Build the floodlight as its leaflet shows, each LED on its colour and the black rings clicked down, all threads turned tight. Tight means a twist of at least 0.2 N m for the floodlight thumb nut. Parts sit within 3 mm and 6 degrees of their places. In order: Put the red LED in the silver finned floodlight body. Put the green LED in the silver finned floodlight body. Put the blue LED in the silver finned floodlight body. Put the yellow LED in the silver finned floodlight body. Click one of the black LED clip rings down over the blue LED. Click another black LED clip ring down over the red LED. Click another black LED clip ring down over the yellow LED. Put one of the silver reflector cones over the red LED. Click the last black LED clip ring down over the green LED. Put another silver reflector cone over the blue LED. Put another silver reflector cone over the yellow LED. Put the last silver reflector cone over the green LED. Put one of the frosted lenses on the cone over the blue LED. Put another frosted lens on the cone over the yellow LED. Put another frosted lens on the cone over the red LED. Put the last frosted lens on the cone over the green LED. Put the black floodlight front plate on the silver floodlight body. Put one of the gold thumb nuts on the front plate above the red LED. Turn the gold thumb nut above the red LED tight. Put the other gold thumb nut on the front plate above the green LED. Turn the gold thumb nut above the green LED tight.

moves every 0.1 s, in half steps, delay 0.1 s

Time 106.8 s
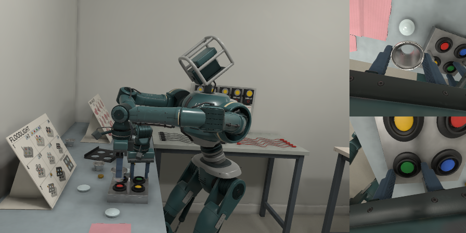C511 R466625540498600509403500477052e440545600 L455599486500600500484500599058e529540477

R429462558496490499500 L480506550499508509500
R420466567496490499500 L472510573499510512500
R420474571496494499500 L471520589499508509500
R419484573496500499500 L478528596499502504500
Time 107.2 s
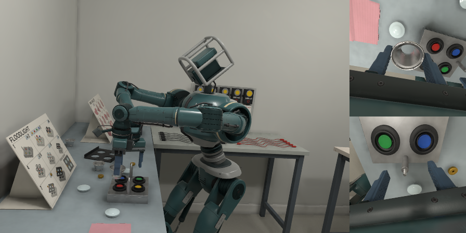C511 R453617551498600507405500470074e433540615 L451600495494600500489500599058e527541478

R416492573494504498500 L494536590501496496500
R414496572494508498500e489500594 L510536577502490489500
R410500567496508499500 L517530553502490489500
R409498561496506499500 L515522532501492491500
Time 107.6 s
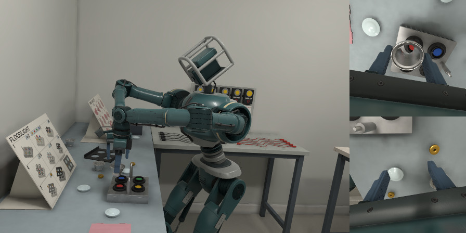C511 R436615567499600503404500472074e429540637 L449607514496600499487500599058e519542483

R412498558498504499500 L510512514
R418496553498504499500
R440496539
R463496523499502502500
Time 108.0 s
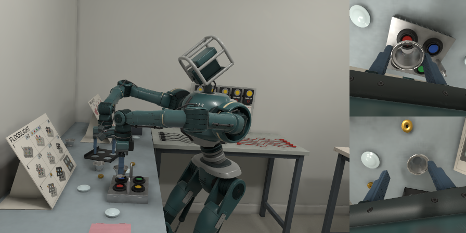C511 R418614579500600501403500476074e429542651 L451610518500600500484500599058e517543485

R483498510
hold
hold
hold
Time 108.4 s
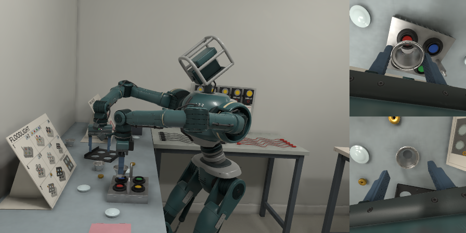C511 R413614582500600500403500476074e429543653 L451610518500600500484500599058e517543485

L498516499
L498534499
L500542500
L500538500
L500524500
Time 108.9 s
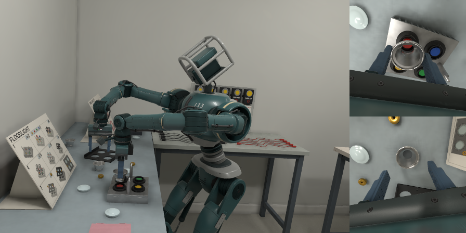C511 R413614582500600500403500476074e429542653 L451615518500600500484500599058e516546485

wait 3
L500500500
hold
L502502501
hold
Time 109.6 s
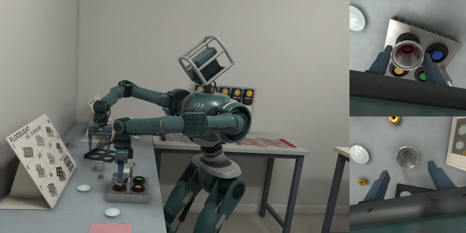C511 R413614582500600500403500476074e429542653 L451618518499600500484500599058e516547485

hold
hold
L500506500
L500512500
L500510500
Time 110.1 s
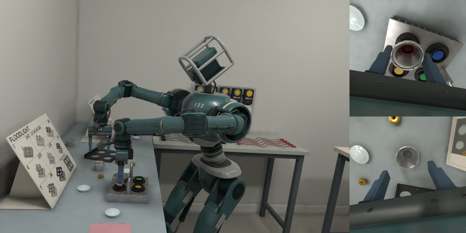C511 R413614582500600500403500476074e429542653 L451619518500600500484500599058e516548484

L500506500
hold
hold
L500500500
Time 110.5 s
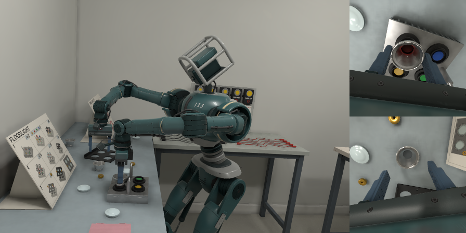C511 R413614582500600500403500476074e429542653 L451619518499600500484500599058e516548485

L498498499
L498500499
R500500500 L500504500
L500506500e499496502
hold
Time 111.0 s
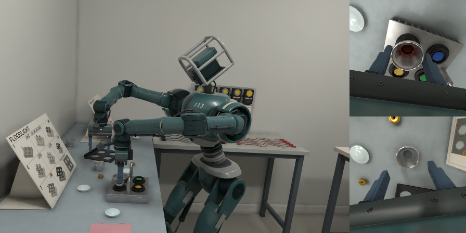C511 R413614582500600500403500476074e429542653 L450619518499600500484500599058e516548485

L500506500501500498500
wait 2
L500500500
L499498502
L499500502
L500506500
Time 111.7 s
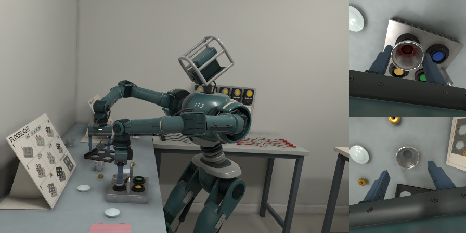C511 R413614582500600500403500476074e429543653 L450619518500600500484500599058e516547485

hold
hold
hold
L500504500
L500510500500500500510
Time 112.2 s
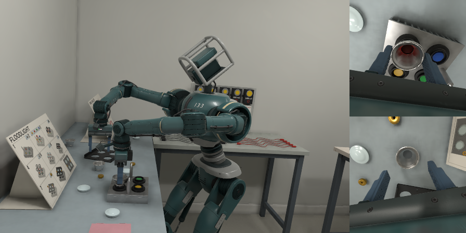C511 R413614582500600500403500476074e429543653 L450620518500600500484500599058e516548485

L500510500500500500507
hold
hold
hold
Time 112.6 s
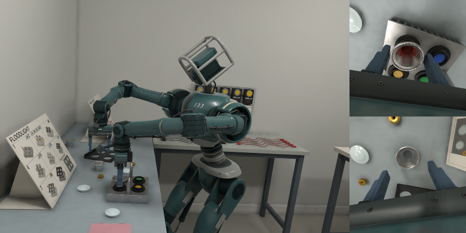C511 R413614582500600500403500476074e429543653 L450622518500600500484500599065e515549485

hold
R500510500
R500524500
R500546500
R500562500e495520489
R500566500e495524489
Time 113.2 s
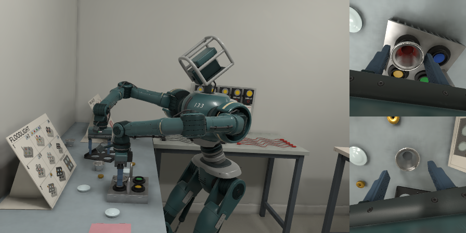C511 R413619582500600500403500476074e429545653 L450622518500600500484500599065e515549485

R500558500e496520488
R500542500
R500524500
R500510500
